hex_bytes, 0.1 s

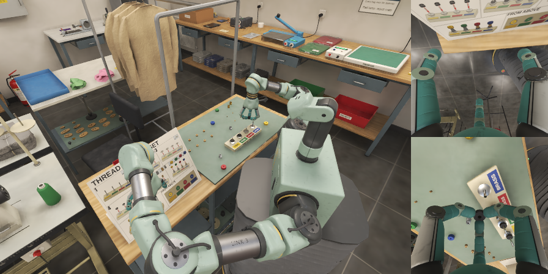R 243 758 1031, 0 100 1, -27 1 -96, 17, tips 0 -17 132, 14 8 132, -14 8 132. L -202 659 404, 0 100 0, 36 0 93, 142, tips 0 82 147, 71 -41 147, -71 -41 147. Base. Camera 1664, -2 66 75, 100 3 0

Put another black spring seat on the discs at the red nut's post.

7F487E831800800800FB9800800800800800800800800800800800800800800800000800800800800800800800800800800800800
